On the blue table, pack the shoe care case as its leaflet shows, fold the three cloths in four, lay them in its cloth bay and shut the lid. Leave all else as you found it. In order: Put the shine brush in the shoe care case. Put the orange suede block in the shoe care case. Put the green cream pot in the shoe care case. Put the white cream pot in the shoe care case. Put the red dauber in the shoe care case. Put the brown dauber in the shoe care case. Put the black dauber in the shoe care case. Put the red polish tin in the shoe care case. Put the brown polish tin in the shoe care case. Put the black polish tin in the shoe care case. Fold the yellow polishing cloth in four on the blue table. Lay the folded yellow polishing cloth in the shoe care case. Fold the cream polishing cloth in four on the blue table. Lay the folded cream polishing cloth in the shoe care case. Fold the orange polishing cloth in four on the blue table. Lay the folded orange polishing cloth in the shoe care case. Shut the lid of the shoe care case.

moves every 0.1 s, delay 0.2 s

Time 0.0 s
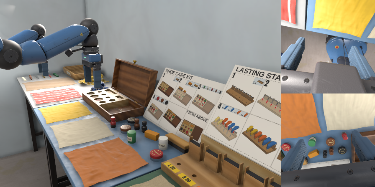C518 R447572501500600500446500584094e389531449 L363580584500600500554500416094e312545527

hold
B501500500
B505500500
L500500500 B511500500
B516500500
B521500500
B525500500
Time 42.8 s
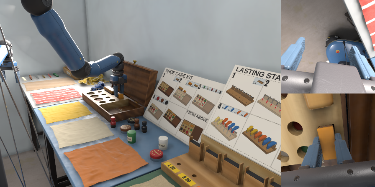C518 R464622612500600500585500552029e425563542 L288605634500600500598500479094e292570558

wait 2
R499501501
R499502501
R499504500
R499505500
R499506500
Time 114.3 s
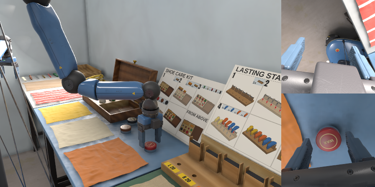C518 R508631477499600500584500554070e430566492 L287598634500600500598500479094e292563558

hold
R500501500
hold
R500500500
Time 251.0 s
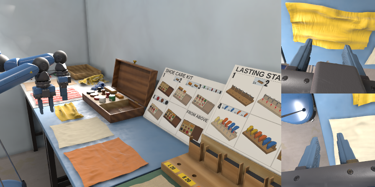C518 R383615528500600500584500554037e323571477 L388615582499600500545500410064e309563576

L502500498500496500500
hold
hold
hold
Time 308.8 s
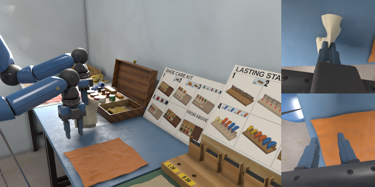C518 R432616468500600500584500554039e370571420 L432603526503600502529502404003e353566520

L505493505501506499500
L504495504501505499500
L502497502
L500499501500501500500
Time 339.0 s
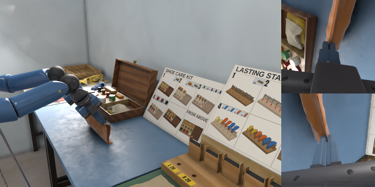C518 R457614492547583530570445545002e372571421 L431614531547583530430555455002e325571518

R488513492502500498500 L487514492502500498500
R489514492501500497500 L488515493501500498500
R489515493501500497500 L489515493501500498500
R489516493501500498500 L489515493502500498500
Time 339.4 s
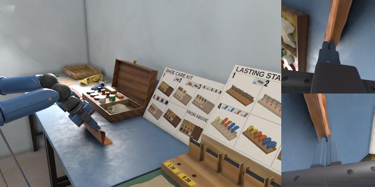C518 R451619488550580532568441543002e365570414 L426619528549581532432559456002e318571518

R489515493501500498500 L489515493501500498500
R489514493502500498500 L490514493501500498500
R490514494 L490514494501501498500
R492513495501500499500 L491513495
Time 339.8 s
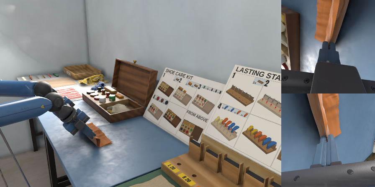C518 R446626485553578533566438542002e361568409 L421626525552579533434562457002e313571520

R493511495 L493511496501500499500
R494509496500500499500 L495509496
R496507497 L496507497
R498504498 L497504499
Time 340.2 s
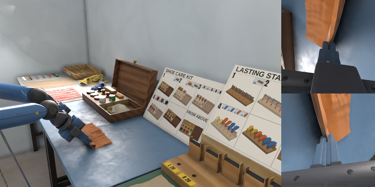C518 R443631483554577534565436541002e359567406 L417631522554577534435564459002e310571521

L499501500500500499500
hold
hold
R500500500500500500513 L500499500500500500513
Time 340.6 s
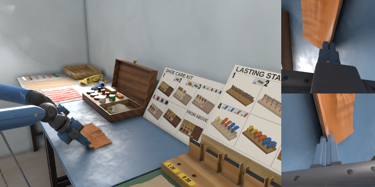C518 R442633482554577534564436541002e359566405 L416633522554577534435564459002e309571521

hold
hold
hold
hold
hold
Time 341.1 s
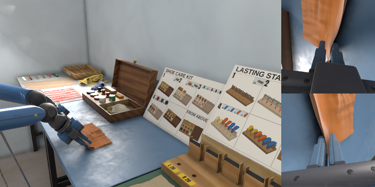C518 R442633482554577534565436541016e359566405 L416633522554577534435564459015e309571521

L500500500
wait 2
R496499498 L496499498500500501500
R492499495500500501500 L492499495
R489498493499500503500 L489498493498500503500
R488497492497500504503 L487497492497500505503
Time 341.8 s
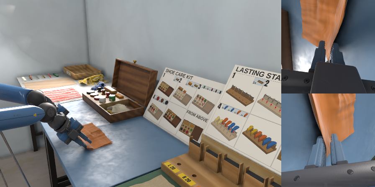C518 R441633482554577534565436541015e358566404 L415633521554577534435564459015e309571521

R488494492495500506500 L489494492496500506500
R490490493495500508506 L491491493495500508506
R493487496495500509500 L493488496494500509500
R496487498494500509509 L496486497494500508509
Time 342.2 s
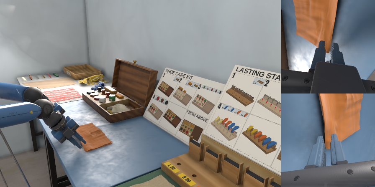C518 R436631478548582530569443545015e357565402 L410631518548583530430556456015e307570522

R498487499495500507500 L498486498495500507500
R499487499496500506500 L498488499497500506500
R499492499 L499492500498500504500
L500497500
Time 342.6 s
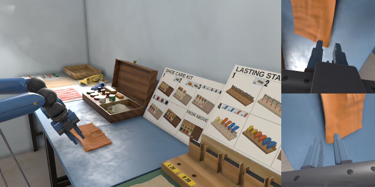C518 R434625477538589524575455548024e358566404 L409625517538590523424544452024e308571521

hold
hold
R501498495499500502500 L502498499498496500503
R502496490498500503503 L505495498496491501506
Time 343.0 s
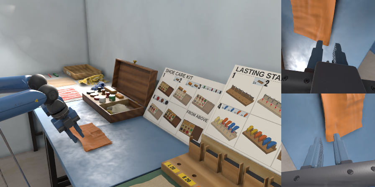C518 R434624477536590523576457549024e358566405 L408624517535591522423542451024e310571521

R503494487497500504500 L507493498495488502500
R503494484497500505505 L508493498494487503510
R503494483497500506500 L508493497493486503500
R502494484496500506506 L509493497492485503505
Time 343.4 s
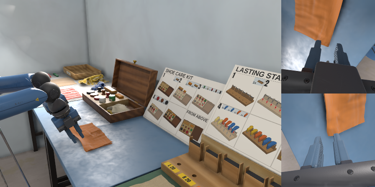C518 R434622472531593520578463550024e357567407 L411621516531593521430537439034e314571520

R502495484496500505500 L509493497492485503500
R503495484496500505508 L509494497493485503504
R502495485496500506500 L508495496493485503500
R502496486496500506500 L509495495492485503503
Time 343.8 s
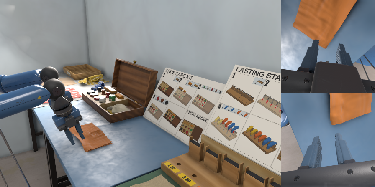C518 R435619465523596515581472552033e356567411 L415618514522596516445526421043e322571518

R502497487496500505500 L509496496493485503500
R501497487497500504503 L509498497495485503500
R501497487498500503500 L509498496496484502500
R501497488498500503500 L510497496497484501505
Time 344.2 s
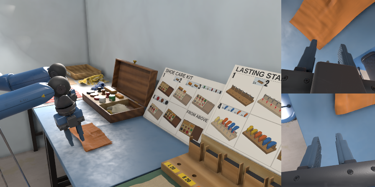C518 R436618459515598510583482553036e357568415 L418617513514598510464515408046e331571517

R502498489498500503500 L510498496497484501500
R502498489498501503500 L509498496497483501503
R502498489498500502500 L509498497497483502500
R501497489498500502503 L510498496497484502500
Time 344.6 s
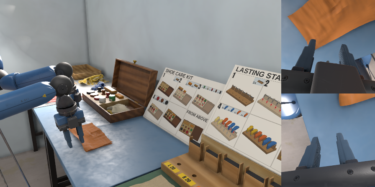C518 R437617454511599507583487554035e358569418 L423616511510599508488509401054e338570516

R501498489498500503500 L510498496497484501500
R501498490498500503500 L509499496498484501505
R501498490498500502500 L509499496498484502500
R501498491498500502504 L510499495497484502500
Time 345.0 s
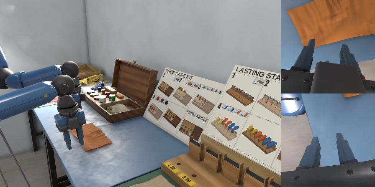C518 R438616449507600505584492554035e359569420 L427615509506600506513505401059e344568515

R501499491498500503500 L510499495497484501500
R500499492 L509499496497484501504
R500499493499500502500 L508499497498486501500
R500500495499500502500 L507499497498489501500
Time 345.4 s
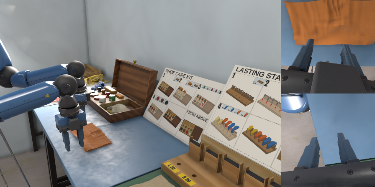C518 R438615445503600502584496554039e361570422 L431615507502600503537502407063e351566515

R500500496499500502500 L505500497498491501500
R500500497499500501500 L504500498499493501500
R500500498 L503499499499496500500
hold
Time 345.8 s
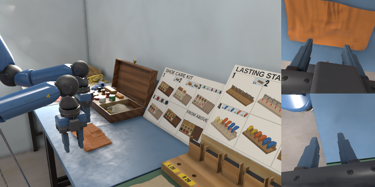C518 R438615443500600501584499554039e362570423 L434615506500600500552500415063e355565514

hold
hold
L502510501
L504520502
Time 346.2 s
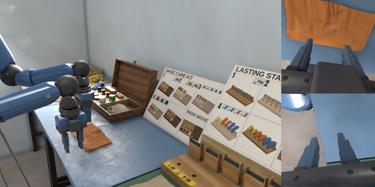C518 R438615442501600500584499554039e362570423 L435615506500600499554500416063e356565514

L506526503500501500500
L507528503
L506526502
L505523502500501500500
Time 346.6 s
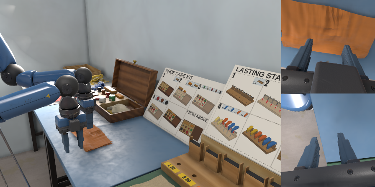C518 R438615442501600500584499554039e361570423 L437624507500600499553500415063e357564515

L504519502
L503515502
L502508501
hold
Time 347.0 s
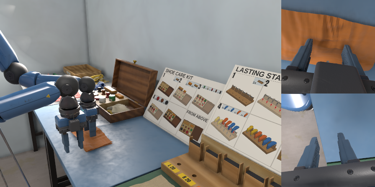C518 R438615442501600500584499554039e361570423 L439634508500600499553500415063e360563515

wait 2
R500499500
L500501500
L500503500
L500505500
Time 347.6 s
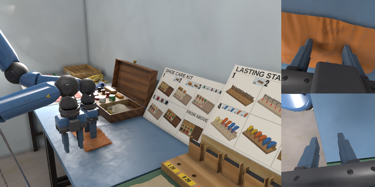C518 R438615442501600500584499554039e362570423 L439635508500600499553500415063e361562515

L500504500
L499504500
hold
L499504500500500500500
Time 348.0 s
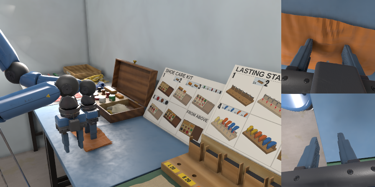C518 R438615442501600500584499554039e362570423 L439636508500600500553500415063e361562515

L499503500
L499503500500500500497
L499504500
hold
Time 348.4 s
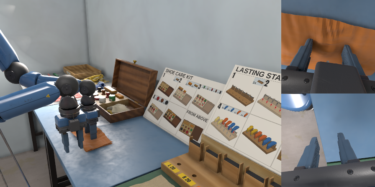C518 R438615442501600500584499554039e362570423 L439636508500600500553500415063e361562515

hold
hold
L499503500
L499503500500500500495
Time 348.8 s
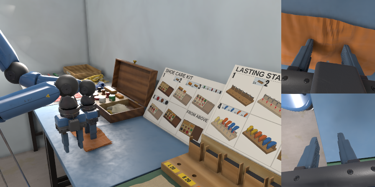C518 R438615442501600500584499554039e362570423 L439636508500600500553500415061e361562515

L499504500
L499504500500500500496
hold
L499503500500500501496
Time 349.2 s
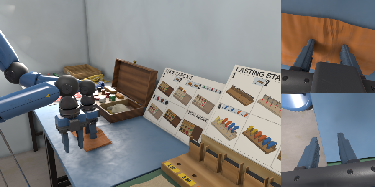C518 R438615442501600500584499554039e362570423 L439636508501600500553500415052e361562515

hold
L499504500500500500495
hold
L498503500500500500496
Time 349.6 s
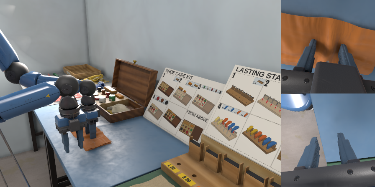C518 R438615442501600500584499554039e362570423 L439636508500600500553500415044e361562515

hold
L499504500500500501495
hold
L499504500500500500496
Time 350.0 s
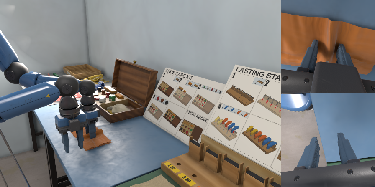C518 R438615442501600500584499554039e362570423 L439636508501600500553500415036e361562515

hold
L499504501500500500495
hold
L498504501500500501496
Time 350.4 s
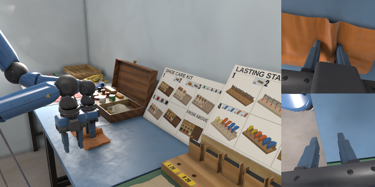C518 R438615442501600500584499554039e362570423 L439636508501600500553500415028e361562514

hold
L499504500500500500496
hold
L499503500500500500495
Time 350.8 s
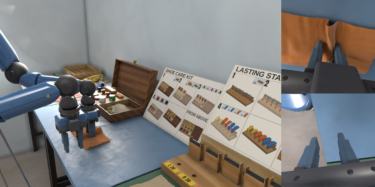C518 R438615442501600500584499554039e362570423 L439636508500600500553500415021e361562515

L499504500
L499504500500500501495
hold
L498504500500500500495
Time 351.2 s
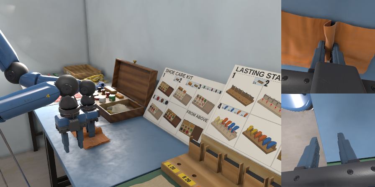C518 R438615442501600500584499554039e362570423 L439636508501600500553500415013e361562515

hold
hold
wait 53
L499501501
L498498501
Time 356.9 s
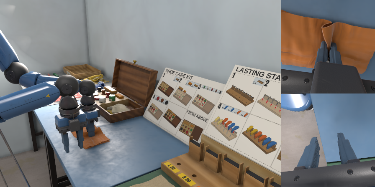C518 R438615442501600500584499554039e362570423 L439636508501600500553500415007e361562515

L499498500500500500495
hold
hold
hold
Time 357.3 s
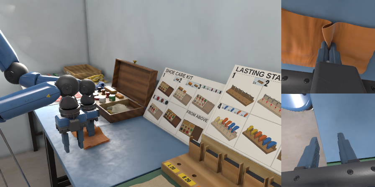C518 R438615442501600500584499554039e362570423 L439636508500600500553500415006e361562515

hold
hold
hold
L500495500
L500490500
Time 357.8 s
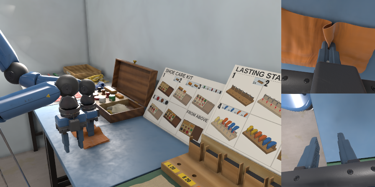C518 R438615442501600500584499554039e362570423 L439636508500600500553500415003e361562515

L500487500
L499484500500500501500
L500483500
L500483500
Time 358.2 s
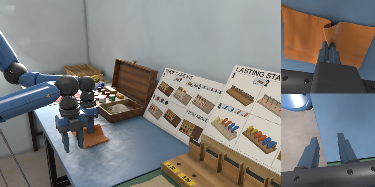C518 R438615442501600500584499554039e362570423 L439631508500600500553500415003e360563515

L500483500
L500482500
L500482500500502500500
L500483501
